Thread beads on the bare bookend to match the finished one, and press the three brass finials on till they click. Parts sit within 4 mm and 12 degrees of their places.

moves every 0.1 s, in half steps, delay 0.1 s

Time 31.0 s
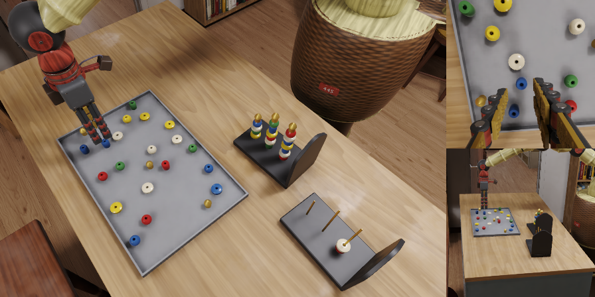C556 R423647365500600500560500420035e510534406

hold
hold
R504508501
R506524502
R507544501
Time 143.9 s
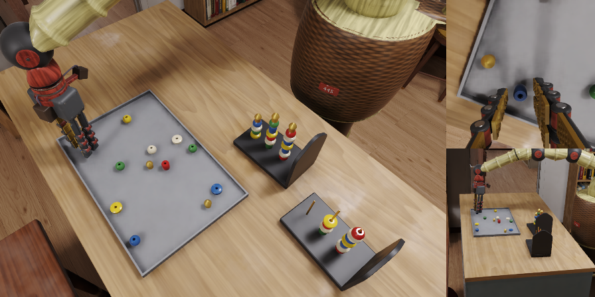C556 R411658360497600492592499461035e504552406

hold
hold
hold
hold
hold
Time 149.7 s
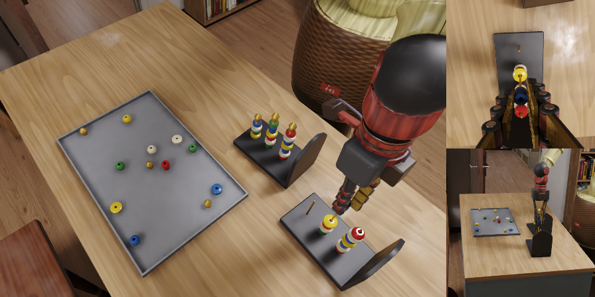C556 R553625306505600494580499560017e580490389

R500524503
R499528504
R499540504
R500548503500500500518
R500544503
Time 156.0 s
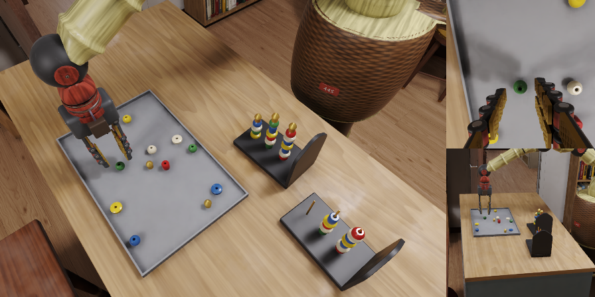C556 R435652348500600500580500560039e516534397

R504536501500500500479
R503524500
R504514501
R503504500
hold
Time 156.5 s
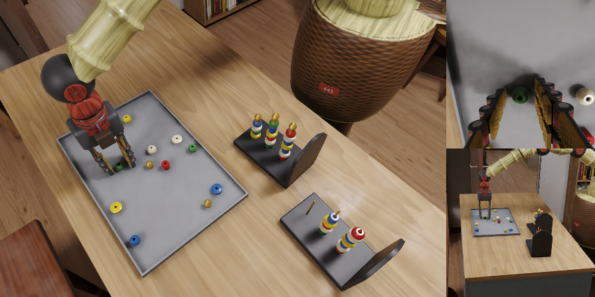C556 R436660348500600500580500560036e515540396

hold
hold
hold
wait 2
R503484503
R504468501
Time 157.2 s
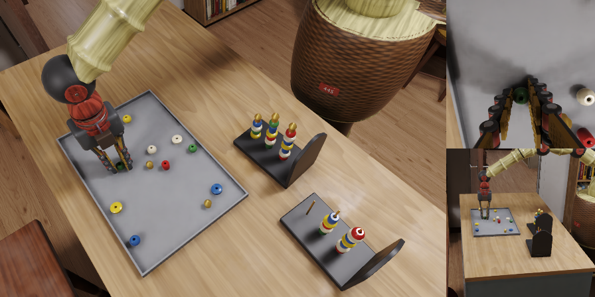C556 R436660348500600500580500560020e515540396

R506442499
R514424496
R535416490
R562420482
R584434474
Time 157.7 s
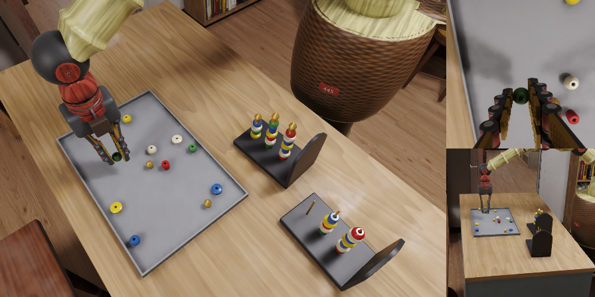C556 R438646347500600500580500560020e519529397

R597446469
R602460465
R605466465
R606470464
R608470465
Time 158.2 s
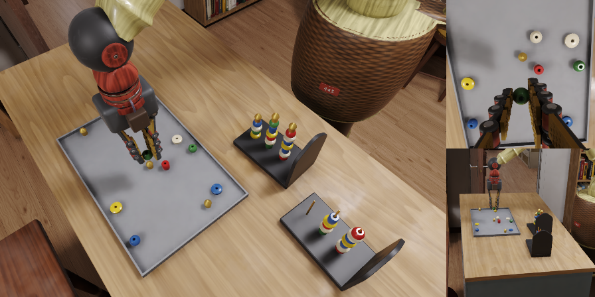C556 R461634339499600500580501560020e533512396

R608470465
R608470465
R605470465
R605470465
R605472465
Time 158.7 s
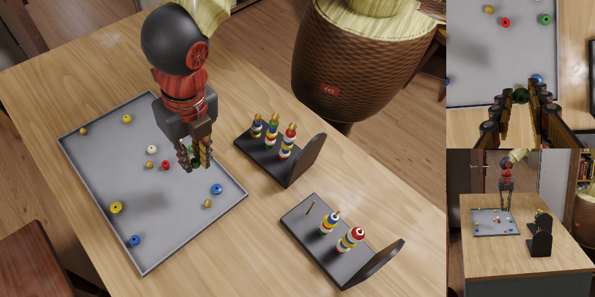C556 R488627329499600500580501560020e549500394

R605470465
R605470465
R605470465
R605470465
R604472467
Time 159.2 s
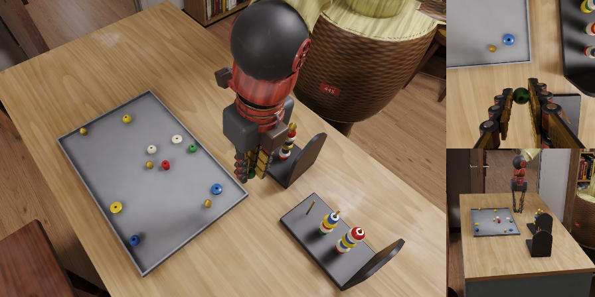C556 R515620320500600500580500560020e564492392

R604470467
R602472468
R597474469
R590482471
R573494475500500500500
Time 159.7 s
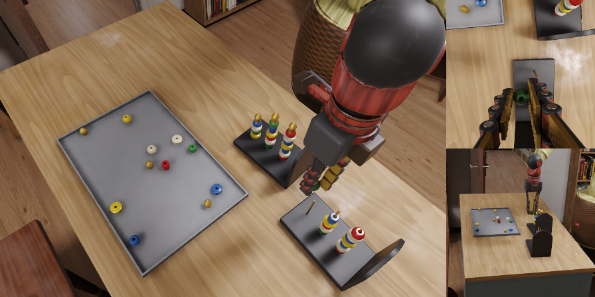C556 R541614311500600500580500560020e577488392

R557506482
R533516491
R514516499
R503510503
hold
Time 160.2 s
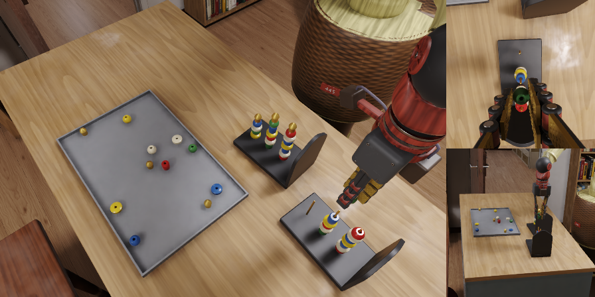C556 R554616306499600501580500560020e582488389

R500496503498500499500
hold
hold
R499508502
R499520502
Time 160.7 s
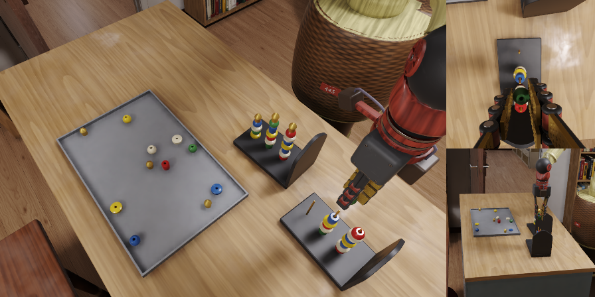C556 R554617306500600500580500560020e582489389

R499536502
R499544502
R500542503
R500530503
R501524506
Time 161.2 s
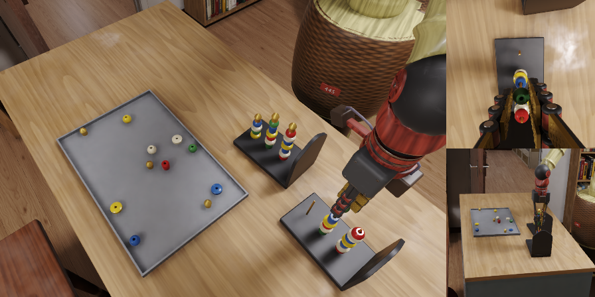C556 R554626306500600500580500560020e581493385

R501528506500500500518
R499528504
R500524503
R500512503
R500502503
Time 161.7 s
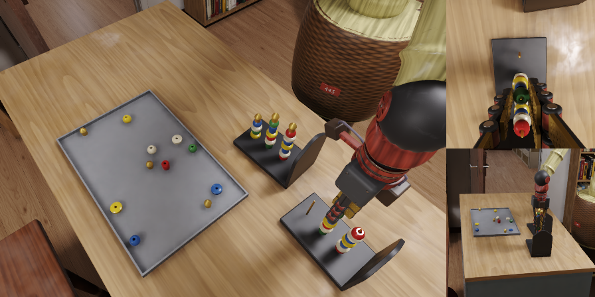C556 R554634306500600501580500560023e580496382

hold
hold
hold
hold
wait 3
R498498506
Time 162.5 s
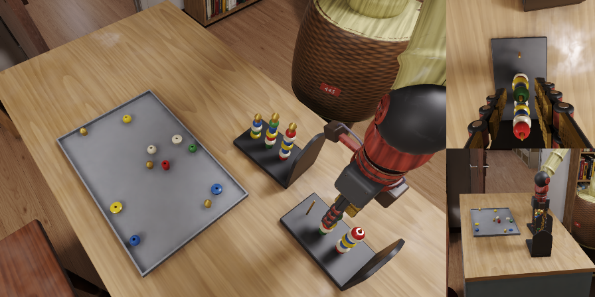C556 R554634306500600500580500560039e580497381

R495498506
hold
hold
hold
R500482503
R500466503
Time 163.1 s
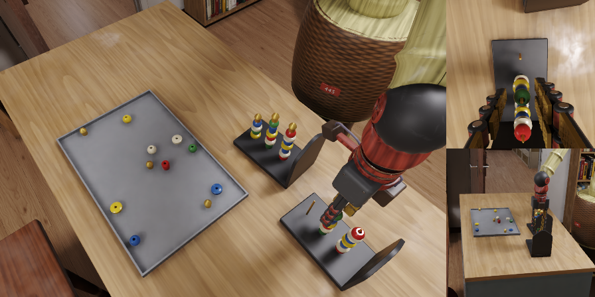C556 R553635306500600500580500560039e579497382

R499440502
R493426505500502500500
R472424505500510500500
R450440510500518500500
R417466512498524499500
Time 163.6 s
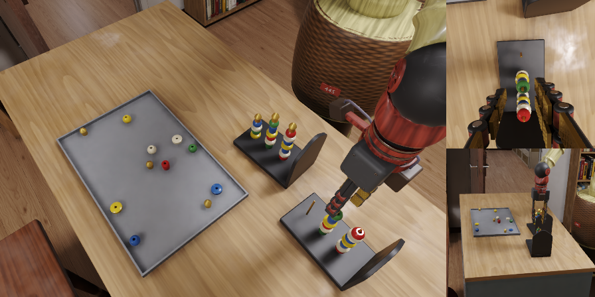C556 R551621307500600500581500558039e580490387

R395490514498530499504
R385512519498534499500
R385520516497536500500
R387524517499538502500
R387524517499538502500
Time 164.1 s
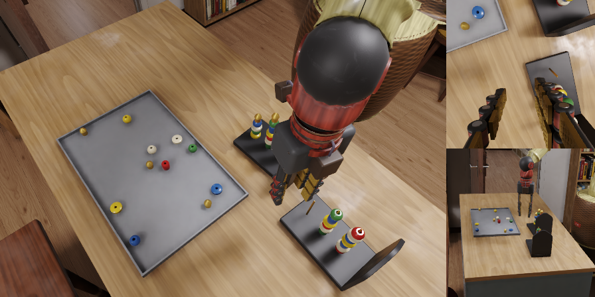C556 R526620309501600499594499535041e569493388

R388522516496540502500
R389524517496540502500
R389524517496540502500
R389524517499540502500
R388524516497540503500
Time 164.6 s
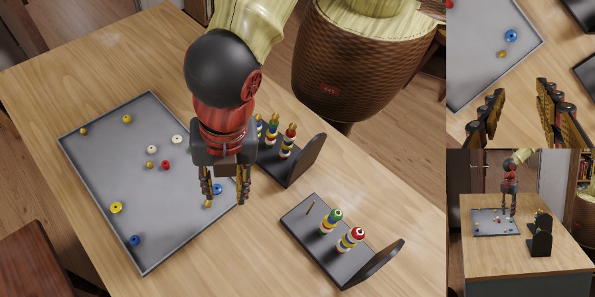C556 R498626313501600497600499501043e553503387

R388524516497540503500
R387524517497540503500
R387524517499538502500
R388526518499536502500
R388526516500534503500
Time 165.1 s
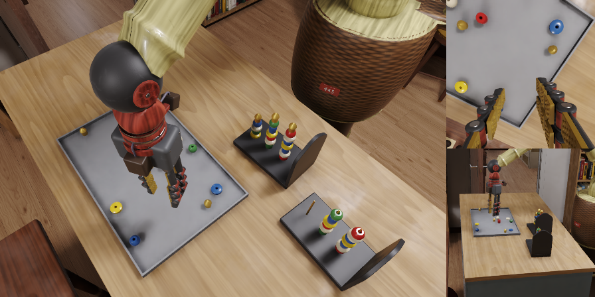C556 R468633317499600496594499466043e537516386

R395526514500528503500
R403530513500522503500
R423534511497514503500
R445534509
R472530505
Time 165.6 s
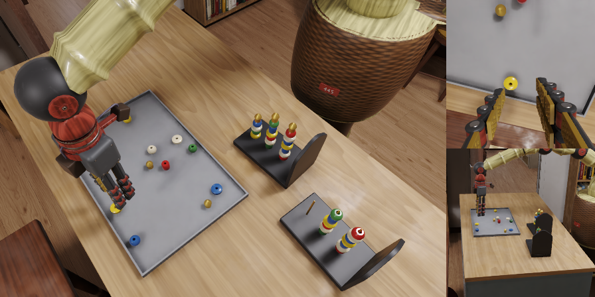C556 R442642320499600496584499446043e522537386

R492520501
R502510501500500503500
hold
hold
hold
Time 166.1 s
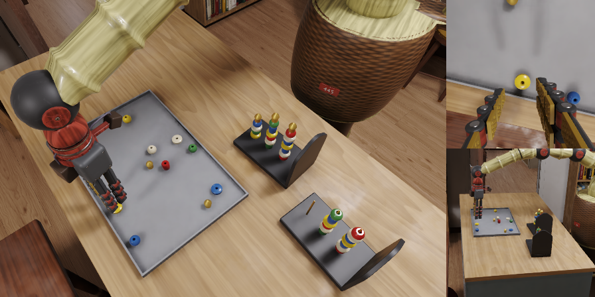C556 R438647321497600496584500445043e519543385

hold
hold
R506496499
R508496499
hold
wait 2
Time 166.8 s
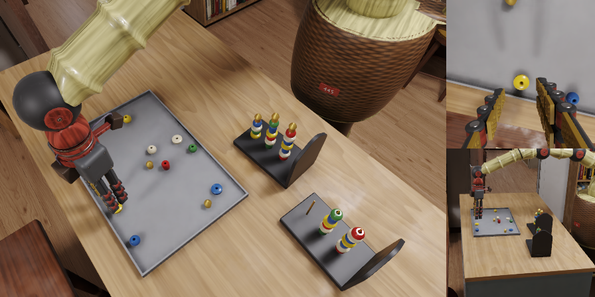C556 R438647321497600496584500445043e519543385

R504510501
R504524501
R504544501
R504550501500500500479
R504544501
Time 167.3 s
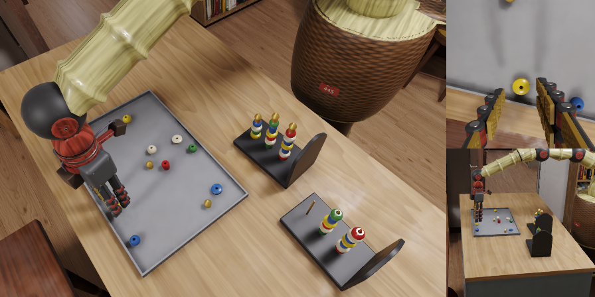C556 R438654321498600496584500445043e519546385

R504528501
R503510503
hold
hold
hold
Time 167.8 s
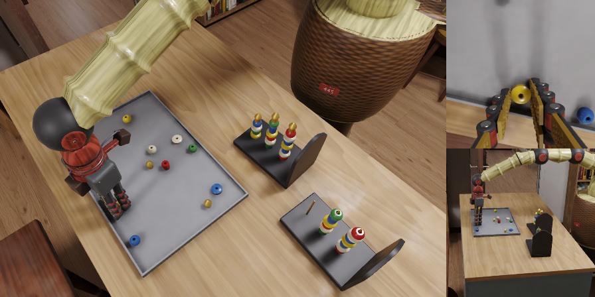C556 R438660321498600496584500445025e518551384

R504496501
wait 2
R504482501
R504464501
R507438501500496500500
R520420501500492500500
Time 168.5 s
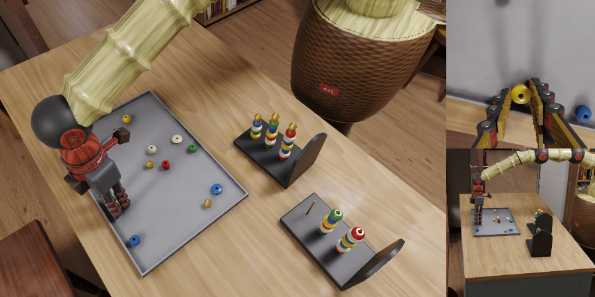C556 R438657321497600496584500445025e518549384

R547414500500482500500
R575420498500474500500
R599436497501466498500
R612452497501462498500
R616466495501460498500
